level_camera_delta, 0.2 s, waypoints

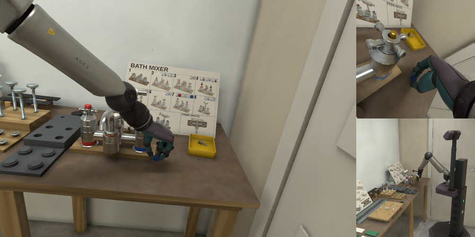R -23 360 585, 1 100 6, 89 -4 45, 13, tips 15 31 124, 24 57 126, 6 60 126, -10 40 60, -21 40 54. Base. Camera 407, 4 36 93, 99 -12 0

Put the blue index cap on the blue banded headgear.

R492433510500489500487t501514496i498493498m500494498r500500499l500500499 B500500500
